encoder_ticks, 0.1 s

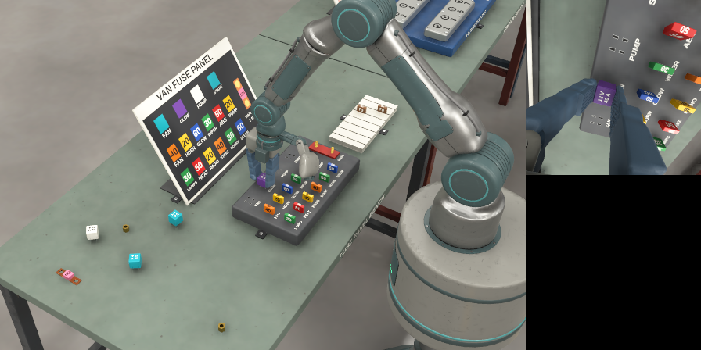R joints 16 41 111 0 27 -88, 525 -144 69, 2 -1 -100, -95 30 -2, 26. Torso joints 240. Base. Camera 192 1211 1346, 18 -72 -67, -97 -25 0
2232,2512,3306,2044,2360,1042,26,240,0,0,2048

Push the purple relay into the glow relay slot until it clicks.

2232,2541,3296,2045,2347,1041,0,239,0,0,2048
